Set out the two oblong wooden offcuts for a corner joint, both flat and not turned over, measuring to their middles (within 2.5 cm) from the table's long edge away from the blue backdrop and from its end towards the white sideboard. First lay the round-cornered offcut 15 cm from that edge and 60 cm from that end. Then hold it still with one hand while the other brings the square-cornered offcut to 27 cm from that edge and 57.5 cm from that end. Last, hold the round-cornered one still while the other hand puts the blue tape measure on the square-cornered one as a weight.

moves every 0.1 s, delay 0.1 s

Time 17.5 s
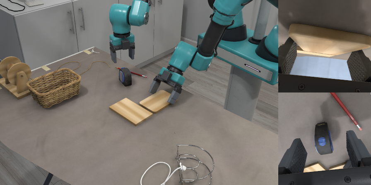C534 R482654549500600500591500542070 L521674503453575454570500429089

R501508489500497500500
R503517483500496500500
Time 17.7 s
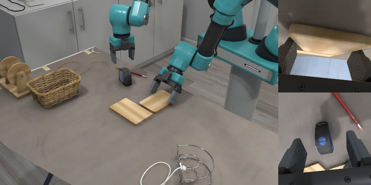C534 R482656547500600500590500543070 L521674503453575454570500429089

R505524479500495500500
R505529482
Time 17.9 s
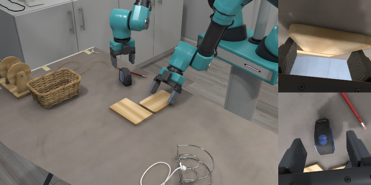C534 R483661543500600500588500547070 L521674503453575454570500429089

R505530489
R503524495
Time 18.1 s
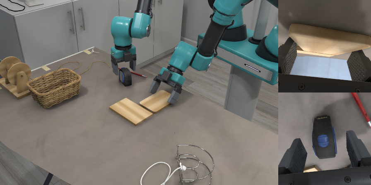C534 R484668540500600500588500547070 L521674503453575454570500429089

R501515498
R500507500
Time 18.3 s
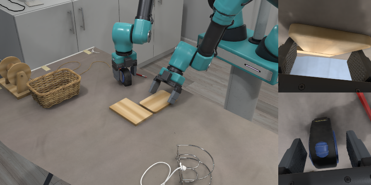C534 R484671539500600500588500547070 L521674503453575454570500429089

R500502500
hold
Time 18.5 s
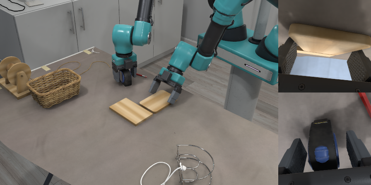C534 R484672539500600500588500547070 L521674503453575454570500429089

R500500500500500500460
R500500500500500500460
